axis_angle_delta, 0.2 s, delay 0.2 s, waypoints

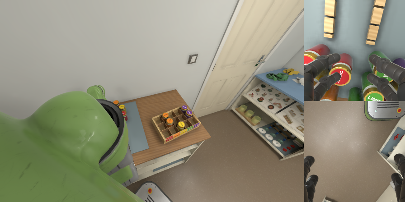R 379 -370 1065, 0 0 -100, 0 100 0, 126, tips 18 -74 147, 18 74 147, -18 74 147, -18 -74 147. L 229 608 987, 2 1 -100, -92 38 -1, 47, tips 18 32 147, 18 -31 147, -18 -32 147, -18 31 147. Base. Head 42 47. Camera 91 54 1669, 51 46 -73, 67 -74 0

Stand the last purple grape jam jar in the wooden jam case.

right position: 0.0 0.0 0.0; rotation: -0.53 -0.84 -0.10 0.1
left position: -7.5 6.8 -0.2; rotation: 0.98 -0.19 -0.02 4.4; gripper: 4.7; thumb: 0.0 0.0 0.0; index: 0.0 0.0 0.0; middle: 0.0 0.0 0.0; ring: 0.0 0.1 0.1
base: 0.0 0.0 0.0
head: -0.1 0.0
